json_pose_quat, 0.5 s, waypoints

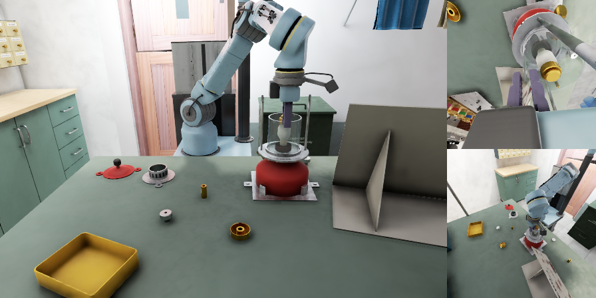R 524 284 197, 0 1 -100, -100 0 0, 13. Base. Camera 1184 180 405, -92 -7 -39, -6 100 -3
{"arm": {"position": [0.524, 0.284, 0.197], "rotation": [0.004, -0.707, 0.707, 0.002], "gripper": 0.013}, "base": [0.000, 0.000, 0.000]}

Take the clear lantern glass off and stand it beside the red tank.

{"arm": {"position": [0.520, 0.284, 0.185]}}
